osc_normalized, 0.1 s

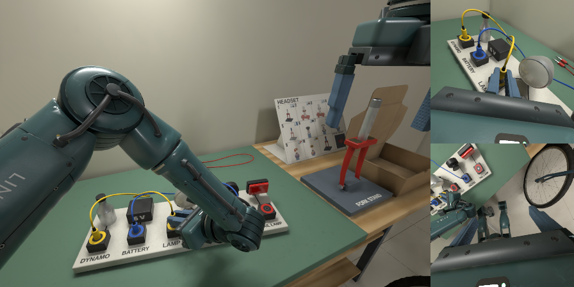R 395 -198 372, 1 0 -100, 0 -100 0, 110. L 447 144 81, 42 80 -42, 89 -46 0, 12. Base. Head 6 27. Camera 120 9 461, 89 9 -45, 10 -100 0

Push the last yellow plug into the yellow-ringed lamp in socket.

[0.000, 0.000, 0.000, 0.000, 0.000, 0.000, -1.00, -0.001, 0.002, -0.033, 0.000, 0.000, 0.000, 0.99, 0.000, 0.000, 0.000, 0.000, 0.000]
